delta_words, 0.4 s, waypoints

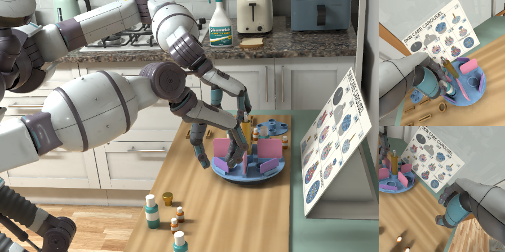R 18 608 1095, -1 100 0, 99 1 14, 38, tips 21 29 153, 34 87 155, 9 87 155. L 71 669 1440, 3 100 -2, -98 4 18, 13, tips 21 -40 153, 34 -72 155, 9 -74 154. Base. Camera 821, -4 42 90, 100 8 0

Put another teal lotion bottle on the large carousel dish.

Rt500500500i500500500 L right 1 down 8 away 1 tipaway 0 close 13t501492498i499504499m500503499 B500500500
